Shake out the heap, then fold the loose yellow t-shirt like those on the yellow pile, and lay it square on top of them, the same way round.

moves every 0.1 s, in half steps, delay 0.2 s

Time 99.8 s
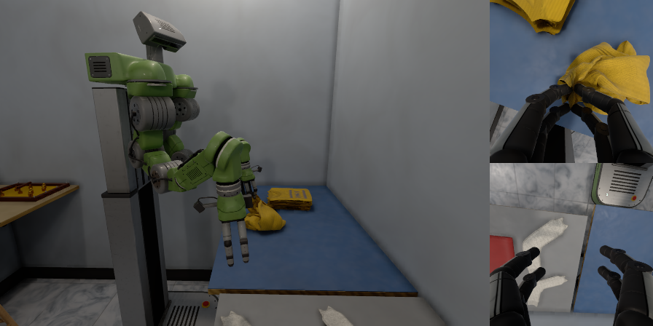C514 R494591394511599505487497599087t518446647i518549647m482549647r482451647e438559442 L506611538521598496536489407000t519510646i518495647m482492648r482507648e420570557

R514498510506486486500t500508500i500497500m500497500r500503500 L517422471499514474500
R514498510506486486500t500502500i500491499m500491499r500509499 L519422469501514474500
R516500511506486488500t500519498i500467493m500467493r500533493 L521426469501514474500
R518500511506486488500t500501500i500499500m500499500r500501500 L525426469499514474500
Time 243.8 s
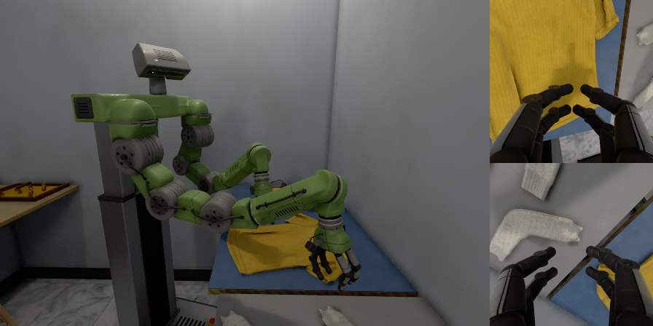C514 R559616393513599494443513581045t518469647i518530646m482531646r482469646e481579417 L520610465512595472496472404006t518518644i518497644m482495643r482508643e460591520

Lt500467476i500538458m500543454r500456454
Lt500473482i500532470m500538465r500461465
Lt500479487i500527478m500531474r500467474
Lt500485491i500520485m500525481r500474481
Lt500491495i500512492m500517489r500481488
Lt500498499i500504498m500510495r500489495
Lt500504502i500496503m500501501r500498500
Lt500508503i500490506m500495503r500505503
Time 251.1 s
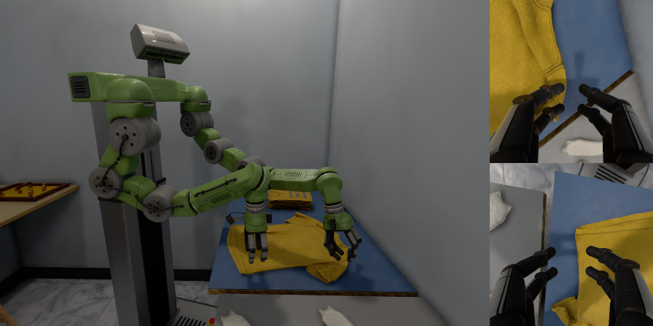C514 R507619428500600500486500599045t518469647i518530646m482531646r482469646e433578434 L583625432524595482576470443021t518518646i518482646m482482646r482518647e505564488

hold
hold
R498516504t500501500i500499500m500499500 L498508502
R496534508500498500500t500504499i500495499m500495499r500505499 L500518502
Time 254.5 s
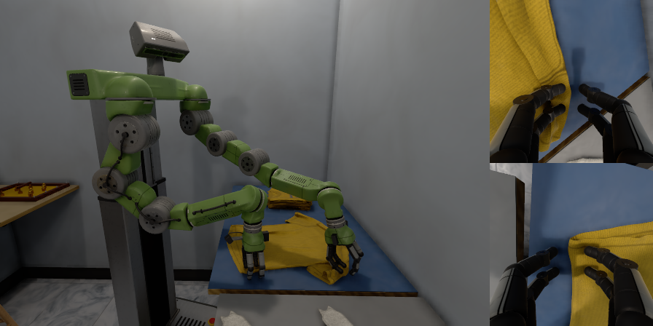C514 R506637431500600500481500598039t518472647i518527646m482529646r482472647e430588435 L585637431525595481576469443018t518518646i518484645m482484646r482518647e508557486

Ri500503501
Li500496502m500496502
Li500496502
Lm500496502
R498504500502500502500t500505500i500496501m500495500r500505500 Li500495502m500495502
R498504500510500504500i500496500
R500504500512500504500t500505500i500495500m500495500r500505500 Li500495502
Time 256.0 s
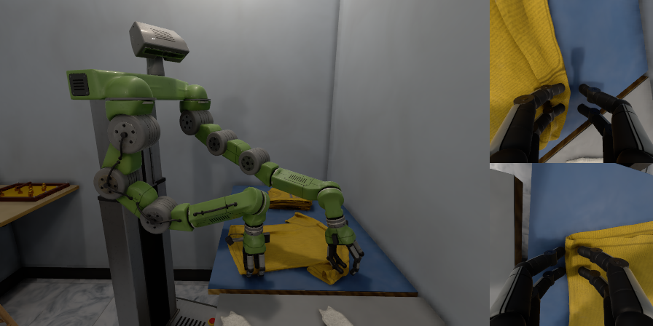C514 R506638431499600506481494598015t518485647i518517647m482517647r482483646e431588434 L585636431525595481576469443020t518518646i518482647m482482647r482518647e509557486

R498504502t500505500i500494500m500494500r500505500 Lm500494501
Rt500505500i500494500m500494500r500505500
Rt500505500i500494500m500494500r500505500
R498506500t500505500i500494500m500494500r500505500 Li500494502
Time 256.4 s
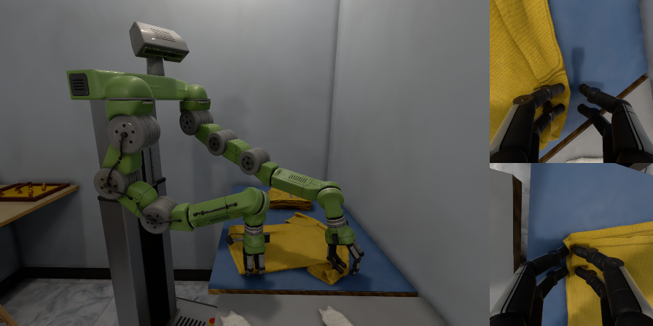C514 R506638431498600507481493598004t518491647i518511647m482512647r482488647e431588434 L585636431525595481576469443020t518518646i518482646m482482646r482518647e509557486

Rt500506500i500494500m500494500r500505500
Rt500507499i500498499m500494499r500506500 Lm500494502
R498506500t500503499m500493499r500506500
R498506500m500497498r500507499
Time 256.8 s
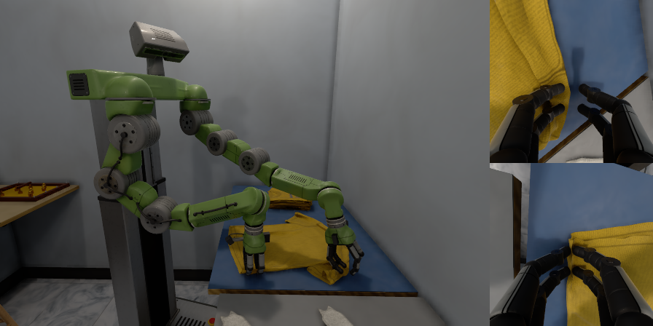C514 R506637431499600507481493598000t518494648i518510648m482509648r482492648e431588434 L585636431525595481576469443020t518518646i518482646m482482646r482518647e509557486

Rt500511494i500485493m500485493r500514493
Rt500529482i500461475m500461473r500538473
Rt500541467i500447451m500446449r500551449 Li500494503
Rt500544460i500444441m500444439r500554439
Le496516504
Rt500543461m500444440r500554440 Lm500494502
Ri500444442m500444441r500554441 Li500494502m500495502
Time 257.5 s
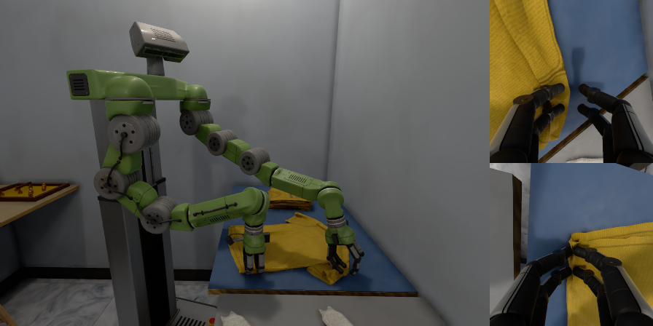C514 R506637431499600507481493598000t518496647i518510647m482509647r482494647e431588434 L585636431525595481576469443020t518518646i518482647m482482646r482518647e508558486

Rt500543462
R496502500
R496500500
R496496502496502500500
R494492502494502500500
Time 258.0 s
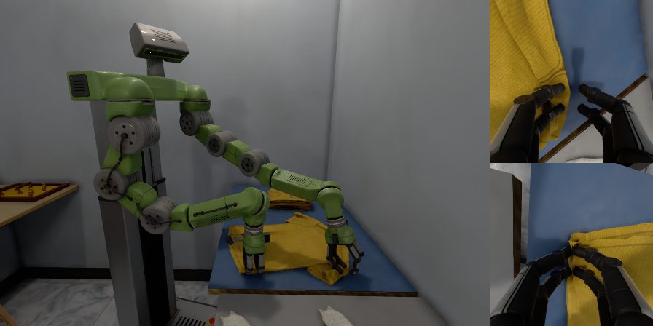C514 R505637431499600507481493598000t518496646i518510646m482509647r482494647e431588434 L585636431525595481576469443020t518518646i518482647m482482647r482518647e508558486

R492492502496502500500
R490496502496504500500
R488498502496506500500
R488498502
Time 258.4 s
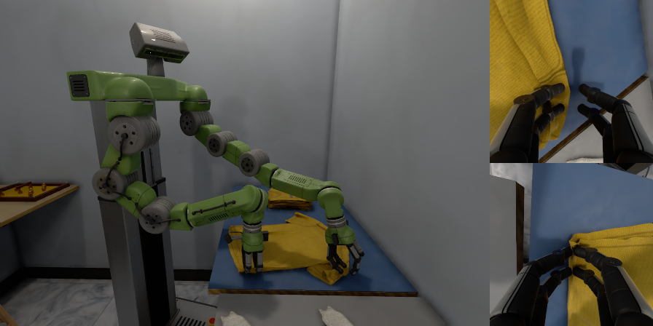C514 R504636431499600504482496598000t518496646i518510646m482509647r482494647e429588435 L585636431525595481576469443020t518518646i518482647m482482647r482518647e508558486

R488498504498504500500 Li500493501
R488500504498504500500
R488498504498504500500
R488500502500504500500 Lm500495502
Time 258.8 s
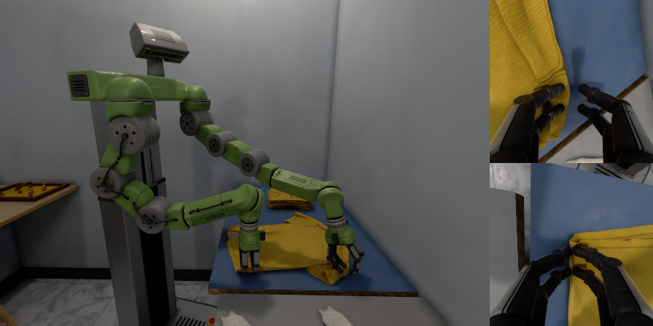C514 R502636431499600502486498599000t518496646i518510646m482509647r482494647e426588435 L585636431525595481576469443020t518518646i518482647m482482647r482518647e508558486

R488500502500504500500
R488500502 Li500494502
R488498504498504500500
R488498504
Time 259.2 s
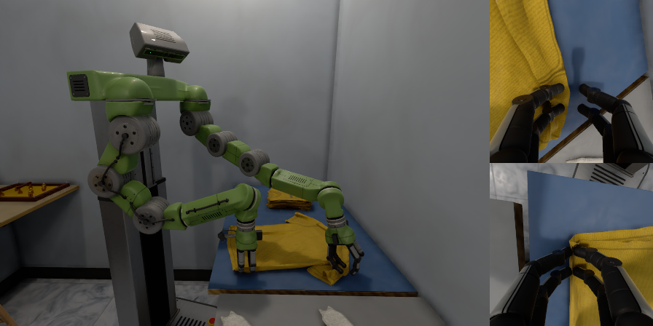C514 R499636431499600501488499599000t518496646i518510646m482509647r482494647e424589435 L585636431525595481576469443021t518518646i518481646m482482647r482518647e508558486

R488500502498504500500
R488500502
R488500504
R488500504500502500500 Li500495502
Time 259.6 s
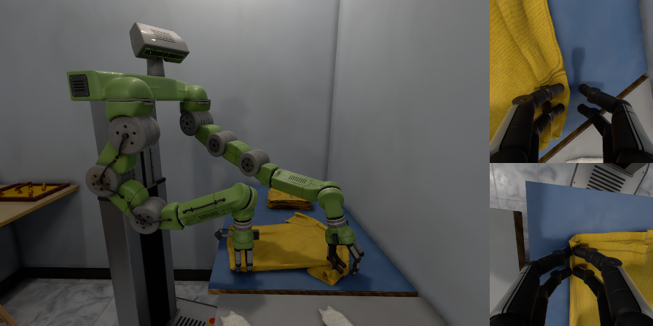C514 R497636432500600500491500600000t518496646i518510646m482509647r482494647e421589435 L585636431525595481576469443021t518518646i518481646m482482647r482518647e508558486

R490500502
R492500502498502502500
hold
R498500502500502500500
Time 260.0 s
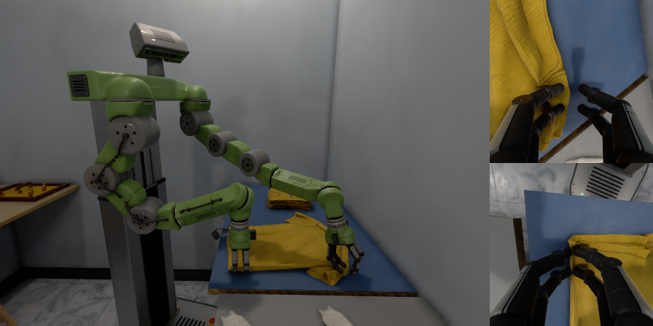C514 R495636432500600500492500600000t518496646i518510646m482509647r482494647e419589435 L585636431525595481576469443021t518518646i518482646m482482647r482518647e508558486

hold
hold
Li500495503
Lt500503500i500491502m500491502r500503500
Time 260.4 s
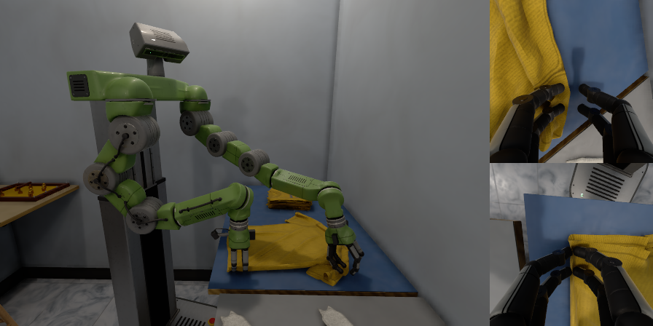C514 R494636432499600500493500600000t518496646i518510646m482509647r482494647e419589435 L585636431525595481576469443020t518518646i518482647m482482647r482518647e508558486

R500500500 L494504506t500509501i500484502m500484502r500509500
R500498498 L492496506502500502500t500509500i500481501m500482501r500509500
R500498494 L488484508t500507500i500482501m500482501r500507500
R500498494500498498500 L486472506504502504500i500486500m500486500
R500498492500500498500 L480462499506506506500i500496500m500496500
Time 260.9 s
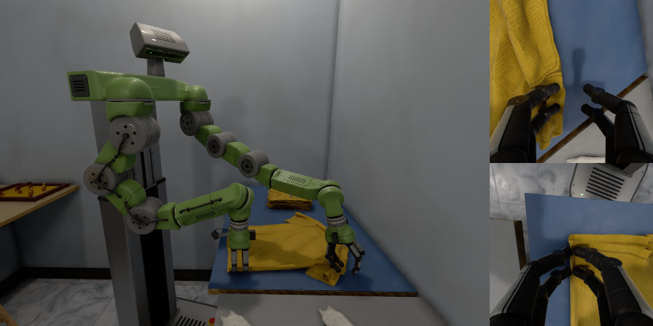C514 R494636431499600500493500600000t518496646i518510646m482509647r482494647e419589435 L584635432524595482576470443043t518527646i518468648m482468648r482527647e507561487

R498498492 L472454493508512506500i500506499m500506499
R498500492 L462464487508514506500i500509499m500509499
R500500494 L461472483508516506500i500508499m500508499
R500500496500502500500 L463482481508514506500
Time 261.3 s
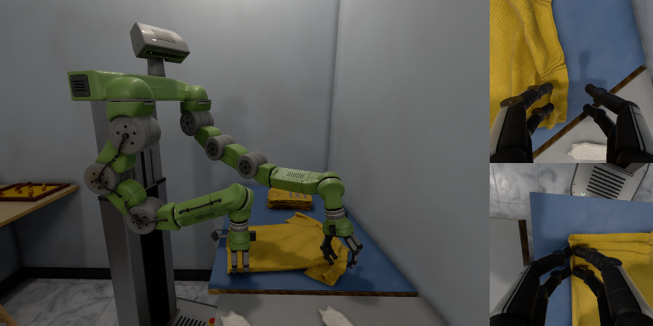C514 R495636430500600500493500600000t518496646i518510646m482509647r482494647e419589435 L579627430519597485573476436045t518528646i518467647m482468647r482528647e505561485

R500500498 L467488483506512506500
L474494487504508504500
R500498500 L482496491502506502500i500501500
L488496496502502502500
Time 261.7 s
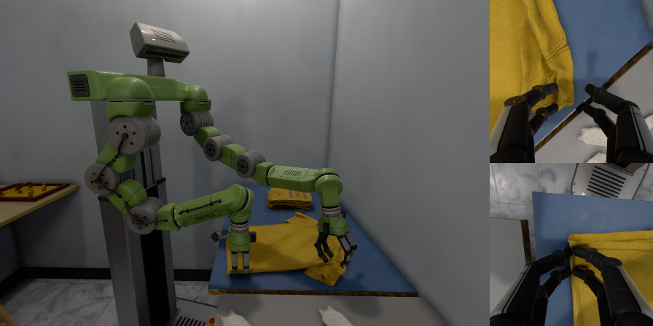C514 R495636429500600500494500600000t518496646i518510646m482509647r482494647e420589435 L572624426514598488568482429041t518528646i518471647m482472647r482528647e504559483

hold
L498498502500500500500
hold
hold
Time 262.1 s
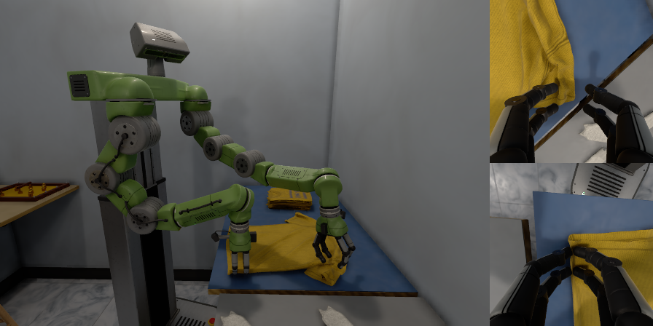C514 R495636429500600500494500600000t518496646i518510646m482509647r482494647e420589435 L571624425513599489567483428040t518528646i518472647m482472647r482528647e503558482

hold
L500498506
R500500506 L502498510 B500500497
R504500510500498500500 L503498516500498500500 B500500494
R508498512500496500500 L505498522500496500500 B500500490
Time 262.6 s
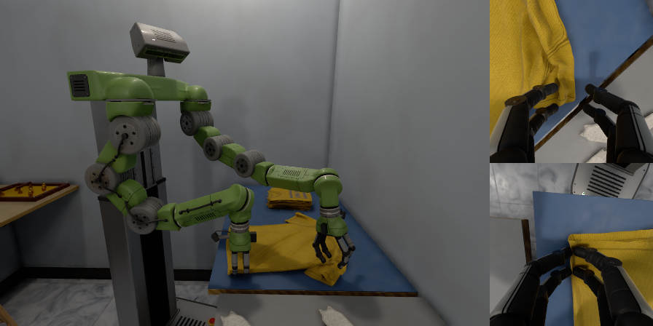C514 R495636429500600500494500600000t518496646i518510646m482509647r482494647e420589435 L571624426513599489567483428040t518528646i518472647m482472647r482528647e504558482

R509498516500494500500 L509498530500494500500 B500500488
R511498520500494500500 L509500536500494500500 B500500485
R511500522500494500500 L513498540500492500500 B500500483
R513500524500492498500 L514498547500492500500 B500500480
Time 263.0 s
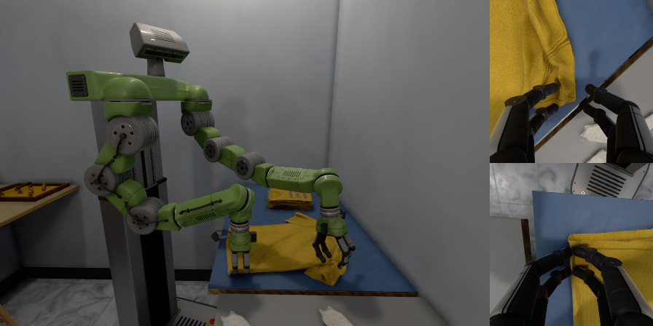C514 R495636429500600500494500600000t518496646i518510646m482509647r482494647e420589435 L571624426513599489567483428040t518528646i518472647m482472647r482528647e503561482

R515498527500492498500 L516498549500492500500 B500500479
R517498527500492500500 L516498553500492500500 B500500478
R517500527500490500500 L516498553500490500500 B500500477
R517498529500490500500 L516500553500490500500 B500500477
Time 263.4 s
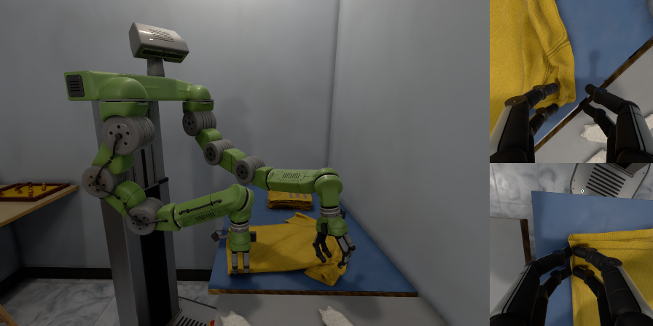C514 R495636429500600500494500600000t518496646i518510646m482509647r482494647e420589435 L571624426513599489567483428040t518528646i518472647m482472647r482528647e504565482

R515498529500492500500 L516498551500492500500 B500500477
R517498527500492498500 L516498551500492500500 B500500478
R515500525500492498500 L514498548500492500500 B500500479
R513498522502492500500 L513500544502492500500 B500500481
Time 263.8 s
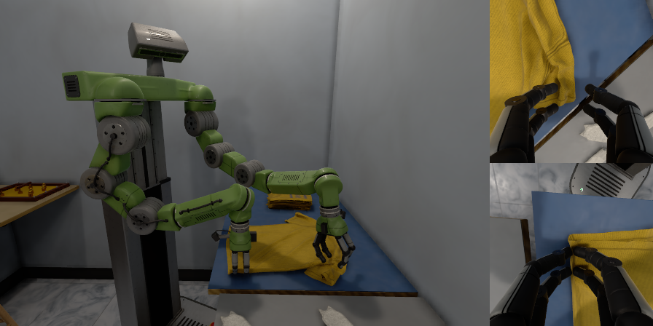C514 R495636429500600500494500600000t518496646i518510646m482509647r482494647e420589435 L571624426513598488567483428040t518528646i518472647m482472647r482528647e504569482

R511500520502492500500 L513498540502492500500 B500500482
R511498518500494500500 L511500534500494500500 B500500485
R508500514500496500500 L509498526500496500500 B500500488
R506498512 L505498522500496500500 B500500491
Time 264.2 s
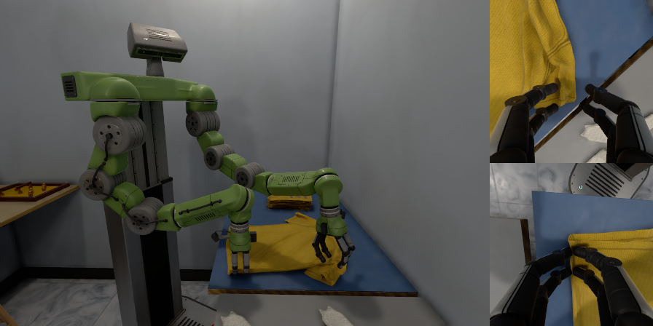C514 R495636429500600500494500600000t518496646i518510646m482509647r482494647e420589435 L571624426513599489567483428040t518528646i518472647m482472647r482528647e504571481

R504498508500498498500 L504498514 B500500493
R502498504
hold
L498498502
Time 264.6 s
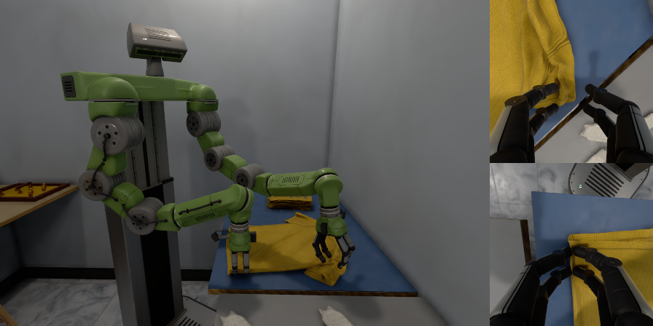C514 R495636429500600500495500600000t518496646i518510646m482509647r482494647e419589435 L571624425513599489567483428040t518528646i518472647m482472647r482528647e504572481

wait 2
L498502498502500502500t500499500i500501500m500501500r500499500
L500508494504498504500t500497500i500505499m500505499r500495499
L502514488506498506500t500490498i500515496m500515496r500485496
L502520486508496510500t500497500i500506499m500506499r500494499
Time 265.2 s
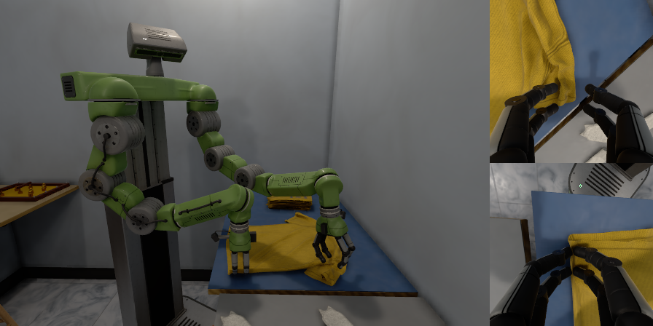C514 R495636429500600500495500600000t518496646i518510646m482509647r482494647e419589435 L571625425512599490567484428039t518528646i518472647m482472647r482527647e505571480

L500526486510496512500t500502501i500497501m500497501r500503501
L500532490510496512500t500505501
L498530494508498508500
L498526500504498504500
